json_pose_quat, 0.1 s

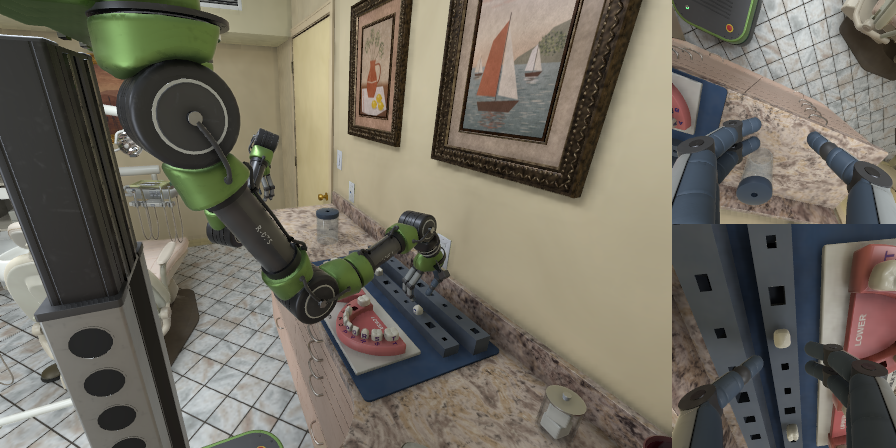R 638 -51 105, -7 9 -99, -100 0 7, 45, tips 0 -32 146, 12 31 147, -12 30 146. L 303 553 269, 5 9 -99, -31 95 7, 50, tips 0 34 146, 12 -33 146, -12 -33 146. Base. Camera 108 -678 634, 35 86 -37, 93 -38 1
{"right": {"position": [0.638, -0.051, 0.105], "rotation": [0.007, -0.706, 0.706, 0.056], "gripper": 0.045, "thumb": [0.000, -0.032, 0.146], "index": [0.012, 0.031, 0.147], "middle": [-0.012, 0.030, 0.146]}, "left": {"position": [0.303, 0.553, 0.269], "rotation": [0.034, -0.157, 0.986, 0.040], "gripper": 0.050, "thumb": [0.000, 0.034, 0.146], "index": [0.012, -0.033, 0.146], "middle": [-0.012, -0.033, 0.146]}, "base": [0.000, 0.000, 0.000]}

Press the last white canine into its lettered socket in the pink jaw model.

{"right": {"position": [0.638, -0.049, 0.100], "rotation": [0.007, -0.706, 0.706, 0.054], "thumb": [0.000, -0.031, 0.145], "index": [0.012, 0.032, 0.146]}, "left": {"position": [0.303, 0.555, 0.268], "thumb": [0.000, 0.033, 0.145]}}
